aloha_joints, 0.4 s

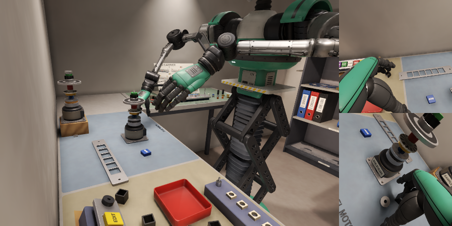R joints 80 67 -117 102 54 -19 29, 453 -262 59, 0 0 -100, 87 50 0, 70, tips 15 -12 123, 15 102 125, 6 44 76, -10 41 66, -22 39 59. L joints 68 62 -78 119 -137 54 -87, 506 135 252, 13 -46 -88, -97 -26 0, 96, tips 15 12 123, 21 -106 124, 4 -106 125, -13 -107 122, -28 -104 102. Torso joints 350. Base. Camera 798 660 408, -46 -83 -31, -88 47 5
[1.194, 1.087, -1.353, 2.082, -2.391, 0.945, -1.526, 1.00, 0.015, 0.012, 0.123, 0.021, -0.106, 0.124, 0.004, -0.106, 0.125, -0.013, -0.107, 0.122, -0.028, -0.104, 0.102, 1.398, 1.163, -2.042, 1.779, 0.947, -0.331, 0.512, 0.73, 0.015, -0.012, 0.123, 0.015, 0.102, 0.125, 0.006, 0.044, 0.076, -0.010, 0.041, 0.066, -0.022, 0.039, 0.059, 0.350, 0.000, 0.000, 0.000]

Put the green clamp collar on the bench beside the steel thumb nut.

[1.194, 1.088, -1.353, 2.083, -2.392, 0.946, -1.525, 1.00, 0.015, 0.012, 0.123, 0.021, -0.106, 0.124, 0.004, -0.106, 0.125, -0.013, -0.107, 0.122, -0.028, -0.104, 0.102, 1.386, 1.212, -1.985, 1.838, 0.892, -0.388, 0.625, 0.57, 0.015, 0.000, 0.124, 0.015, 0.090, 0.125, 0.006, 0.044, 0.074, -0.010, 0.041, 0.066, -0.021, 0.039, 0.059, 0.350, 0.000, 0.000, 0.000]
